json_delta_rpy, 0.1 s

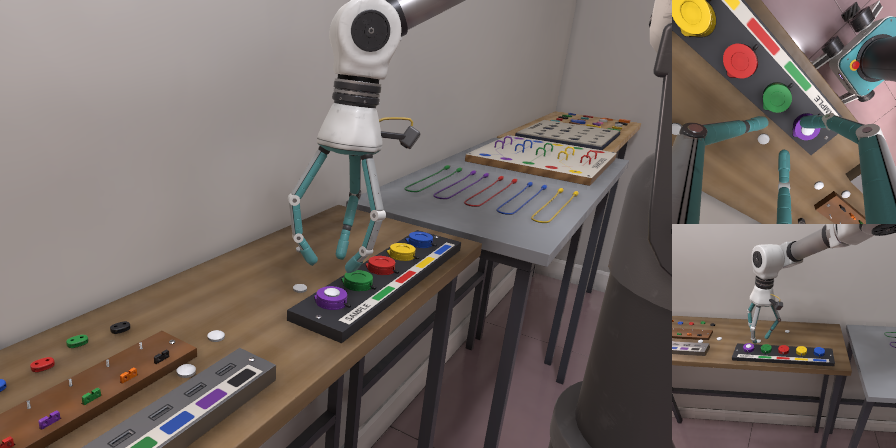R 402 -247 62, -1 13 -99, -29 95 13, 46, tips 0 -30 199, 26 15 199, -26 15 200. Base. Camera 21 338 374, 51 -78 -35, -82 -56 6

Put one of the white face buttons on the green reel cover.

{"arm": {"position": {"x": 2.0, "y": 24.3, "z": 0.0}, "rotation": {"roll": 0.8, "pitch": 0.2, "yaw": -1.6}}}
